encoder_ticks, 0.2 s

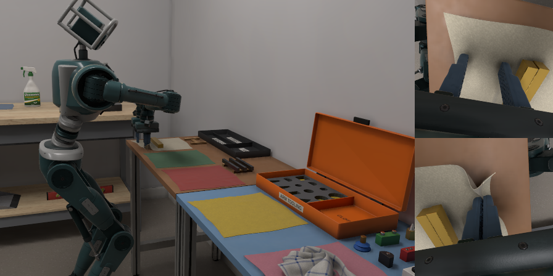R joints 79 1 -101 98 77 -80 9, 328 80 13, -1 1 -100, -100 2 1, 2. L joints 69 58 -92 126 69 -81 -22, 340 211 13, 1 0 -100, 100 -2 1, 42. Torso joints 364. Base. Camera -182 -1872 526, 38 90 -23, 92 -39 3
2943,2062,899,3158,2929,1138,2155,2,2835,2708,1006,3480,2836,1126,1801,42,364,0,0,2048

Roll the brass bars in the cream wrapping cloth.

2941,2063,897,3155,2927,1139,2154,2,2833,2707,1004,3479,2833,1129,1801,38,363,0,0,2048
